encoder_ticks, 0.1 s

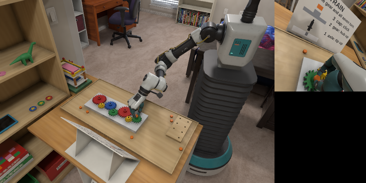R joints 3 47 103 20 -73 48, 455 -503 74, 0 -1 -100, 80 -59 1, 5, tips 15 31 124, 16 59 125, 7 45 63, -11 43 56, -22 42 51. Torso joints 330. Base. Camera 1167 -302 886, -73 -20 -65, -27 96 1
2083,2579,3222,2274,1212,2592,5,15,31,124,16,59,125,7,45,63,-11,43,56,-22,42,51,330,0,0,2048

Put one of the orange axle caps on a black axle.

2083,2574,3218,2270,1216,2590,0,16,43,121,18,48,122,7,45,63,-10,43,56,-21,41,52,330,0,0,2048
